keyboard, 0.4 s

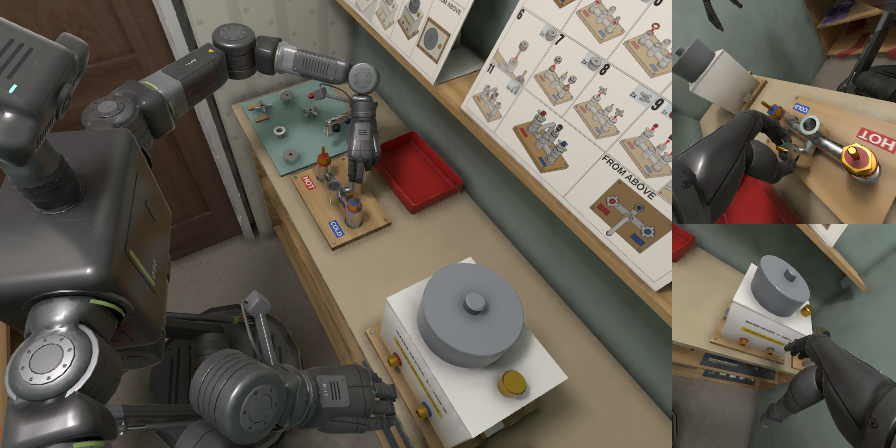R -3 598 114, 0 100 0, 99 0 17, 96, tips 15 -12 123, 21 106 124, 4 106 125, -13 107 122, -28 104 102. L 35 741 671, 0 100 -1, 2 1 100, 21, tips 15 -29 125, 23 -66 125, 6 -65 125, -10 -43 56, -22 -42 51. Base. Camera 834, -2 82 57, 100 2 0

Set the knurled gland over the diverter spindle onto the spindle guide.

L> e2 z7 thumb 0 20 5 index 1 -13 3 middle 0 -11 3
